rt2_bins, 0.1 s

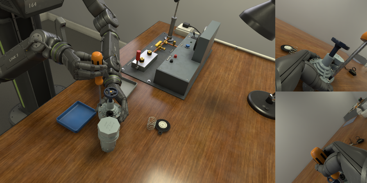R 572 -215 241, 84 53 -9, 53 -84 3, 8, tips 13 29 103, 19 50 104, 5 49 103, -8 37 49, -18 35 43. L 601 -222 69, 8 -95 -30, -100 -8 -1, 71, tips 12 1 105, 18 -86 105, 3 -79 107, -10 -77 103, -23 -77 90. Camera 840 -581 566, -29 69 -67, 87 49 12

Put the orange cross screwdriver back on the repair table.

0 128 128 128 127 128 127 255 128 128 128 128 128 128 128 128 128 128 128 128 128 128 128 128 128 128 128 128 128 79 128 128 128 128 128 128 128 128 128 128 128 128 128 128 128
